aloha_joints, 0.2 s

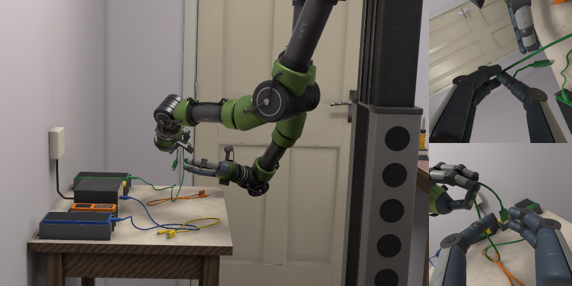R joints 54 -6 43 101 -111 -38, 395 -294 924, 98 1 18, 8 -91 -41, 23, tips 0 -20 146, 12 20 147, -12 20 147. L joints -38 14 72 33 -55 -97, 425 -271 998, -27 -93 -25, 54 7 -84, 0, tips 0 5 146, 12 -7 148, -12 -5 148. Torso joints 788. Base. Camera 393 1727 1347, -4 -98 -17, -100 3 3
[-0.667, 0.246, 1.254, 0.568, -0.964, -1.687, 0.00, 0.000, 0.005, 0.146, 0.012, -0.007, 0.148, -0.012, -0.005, 0.148, 0.946, -0.109, 0.747, 1.769, -1.943, -0.662, 0.18, 0.000, -0.020, 0.146, 0.012, 0.020, 0.147, -0.012, 0.020, 0.147, 0.788, 0.000, 0.000, 0.000]

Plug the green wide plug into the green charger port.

[-0.668, 0.225, 1.304, 0.560, -0.990, -1.669, 0.00, 0.000, -0.001, 0.144, 0.012, -0.002, 0.146, -0.012, 0.001, 0.145, 0.904, -0.091, 0.714, 1.797, -1.953, -0.705, 0.18, 0.000, -0.020, 0.146, 0.012, 0.019, 0.147, -0.012, 0.020, 0.147, 0.788, 0.000, 0.000, 0.000]
